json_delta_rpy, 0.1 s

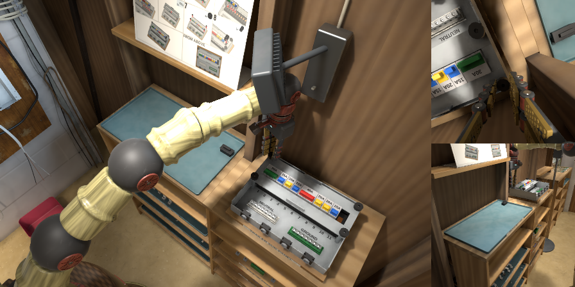R 748 -277 109, 1 -1 -100, 46 89 -1, 23. Base. Camera 161 -456 919, 51 35 -79, 55 -84 -1

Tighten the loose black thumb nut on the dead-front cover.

{"arm": {"rotation": {"roll": 0.3, "pitch": -0.1, "yaw": -11.4}, "grip": 0.13}}
